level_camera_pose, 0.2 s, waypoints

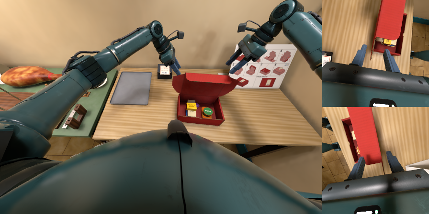R 333 304 452, -33 94 5, 12 -1 99, 56. L 91 346 490, 58 81 -7, -11 0 -99, 44. Base. Head 7 55. Camera 605, 0 81 58, 100 0 0
R583576363467594505512499599056 L523587372558581493489500401044 B500500500 E500500

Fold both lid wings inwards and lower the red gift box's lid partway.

R598581363442581507512499599056
